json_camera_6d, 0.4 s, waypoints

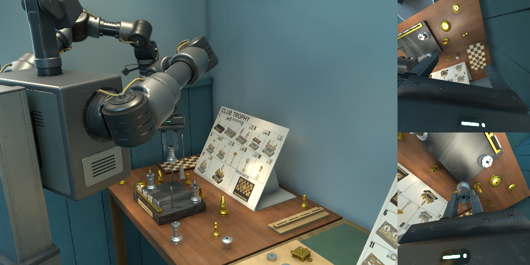R -102 55 1501, 4 95 30, -100 4 1, 26. L -191 -113 1612, 5 95 30, 9 -30 95, 110. Base. Camera 674, -4 -95 -30
{"right": {"position": [-0.102, 0.055, 1.501], "rotation": [0.005, 0.299, -0.954, -0.999, 0.044, 0.009], "gripper": 0.026}, "left": {"position": [-0.191, -0.113, 1.612], "rotation": [-0.995, 0.018, 0.099, 0.089, -0.302, 0.949], "gripper": 0.110}, "base": [0.000, 0.000, 0.000]}

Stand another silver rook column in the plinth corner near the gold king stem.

{"right": {"position": [-0.103, 0.063, 1.503], "rotation": [0.003, 0.304, -0.953, -0.999, 0.043, 0.010], "gripper": 0.000}, "left": {"position": [-0.191, -0.113, 1.612], "rotation": [-0.995, 0.017, 0.100, 0.090, -0.297, 0.951], "gripper": 0.110}, "base": [0.000, 0.000, 0.000]}
